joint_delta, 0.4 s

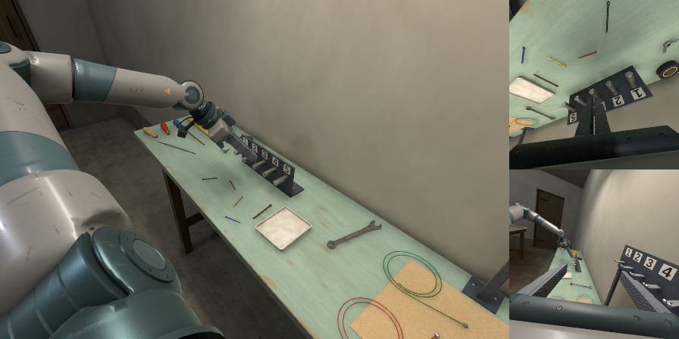R joints 41 39 -5 136 96 -64 172, 487 -108 340, 31 94 -11, 95 -30 12, 128. L joints 30 107 -48 107 -59 34 146, 508 600 105, 58 -25 -77, 42 91 2, 4. Torso joints 619. Camera 107 70 538, 50 64 -59, 79 -62 0

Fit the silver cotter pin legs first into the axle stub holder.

R502500500500501500501500 L320440790466334753677496 T499
